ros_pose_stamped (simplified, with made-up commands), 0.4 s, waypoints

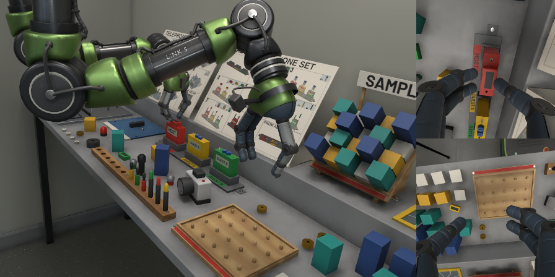R 350 -439 234, 0 1 -100, 1 100 1, 56, tips 0 -36 145, 12 37 147, -12 37 147. L 537 143 121, -2 0 -100, 100 3 -2, 22, tips 0 20 144, 12 -19 147, -12 -19 146. Base. Camera -111 -848 501, 59 73 -36, 79 -60 8
right_pose: {position: {x: 0.3498, y: -0.4387, z: 0.2340}, orientation: {x: -0.005, y: -1.000, z: -0.003, w: 0.002}}
right_gripper: {position: 0.0560}
right_thumb: {thumb_x: 0.0000, thumb_y: -0.0363, thumb_z: 0.1455}
right_index: {index_x: 0.0115, index_y: 0.0368, index_z: 0.1468}
right_middle: {middle_x: -0.0115, middle_y: 0.0368, middle_z: 0.1468}
left_pose: {position: {x: 0.5369, y: 0.1433, z: 0.1214}, orientation: {x: -0.698, y: -0.716, z: 0.008, w: 0.007}}
left_gripper: {position: 0.0218}
left_thumb: {thumb_x: 0.0000, thumb_y: 0.0198, thumb_z: 0.1444}
left_index: {index_x: 0.0115, index_y: -0.0190, index_z: 0.1467}
left_middle: {middle_x: -0.0115, middle_y: -0.0192, middle_z: 0.1464}
base: {forward: 0.0000, left: 0.0000, turn_left: 0.000}

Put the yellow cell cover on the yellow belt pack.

right_pose: {position: {x: 0.3836, y: -0.5179, z: 0.1611}, orientation: {x: -0.120, y: -0.993, z: -0.008, w: -0.002}}
right_gripper: {position: 0.0489}
right_thumb: {thumb_x: 0.0000, thumb_y: -0.0331, thumb_z: 0.1450}
right_index: {index_x: 0.0115, index_y: 0.0340, index_z: 0.1463}
right_middle: {middle_x: -0.0115, middle_y: 0.0339, middle_z: 0.1463}
left_pose: {position: {x: 0.4823, y: 0.2101, z: 0.1757}, orientation: {x: -0.553, y: -0.833, z: 0.005, w: 0.006}}
left_gripper: {position: 0.0304}
left_thumb: {thumb_x: 0.0000, thumb_y: 0.0239, thumb_z: 0.1454}
left_index: {index_x: 0.0115, index_y: -0.0240, index_z: 0.1468}
left_middle: {middle_x: -0.0115, middle_y: -0.0232, middle_z: 0.1464}
